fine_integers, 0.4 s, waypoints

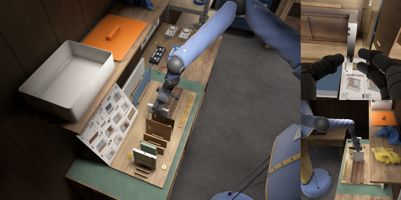R 793 -176 224, 26 2 -96, -8 100 0, 26, tips 0 -25 176, 15 23 178, -15 23 178. Base. Camera 467 570 1332, 28 -54 -79, -90 -44 -1
79276,-17640,22428,-1093,28724,180,2559,0,-2495,17624,1517,2315,17776,-1517,2313,17798,0,0,0

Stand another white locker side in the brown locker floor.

78136,-13746,27224,-1093,28738,161,2529,0,-2507,17622,1517,2278,17768,-1517,2267,17793,-1,3,4
